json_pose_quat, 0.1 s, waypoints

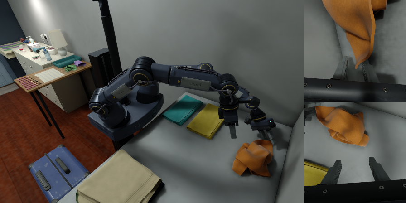R 653 42 1065, 26 10 -96, 37 -93 0, 60. L 801 271 877, 64 -30 -71, -64 30 -71, 30. Base. Camera 743 -542 1600, -56 59 -58, 76 64 -8
{"right": {"position": [0.653, 0.042, 1.065], "rotation": [0.026, -0.972, -0.188, -0.136], "gripper": 0.060}, "left": {"position": [0.801, 0.271, 0.877], "rotation": [0.204, -0.495, 0.781, -0.322], "gripper": 0.030}, "base": [0.000, 0.000, 0.000]}

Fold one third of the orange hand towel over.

{"left": {"position": [0.804, 0.269, 0.876], "rotation": [0.206, -0.498, 0.779, -0.321]}}
